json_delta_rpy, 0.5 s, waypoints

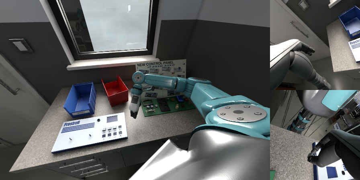R 352 -241 91, 0 0 -100, -57 82 0, 2, tips 15 35 124, 16 59 125, 7 45 64. L 419 320 352, 0 0 -100, -100 0 0, 96, tips 15 12 123, 21 -106 124, 4 -106 125. Base. Head -37 41. Camera 105 -51 565, 60 -45 -66, -60 -80 0

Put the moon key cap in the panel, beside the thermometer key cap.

{"right": {"position": {"x": 21.0, "y": 99.2, "z": -27.9}, "rotation": {"roll": 0.1, "pitch": 0.2, "yaw": 28.5}, "grip": 0.00, "thumb": {"thumb_x": 2.0, "thumb_y": 13.0, "thumb_z": -4.0}, "index": {"index_x": 1.8, "index_y": -12.2, "index_z": -4.0}, "middle": {"middle_x": 0.0, "middle_y": 0.8, "middle_z": -1.2}}, "left": {"position": {"x": -0.2, "y": 0.2, "z": -0.3}, "rotation": {"roll": -0.1, "pitch": 0.0, "yaw": 0.0}}, "base": {"forward": -0.1, "left": 0.1, "turn_left": 0.0}}
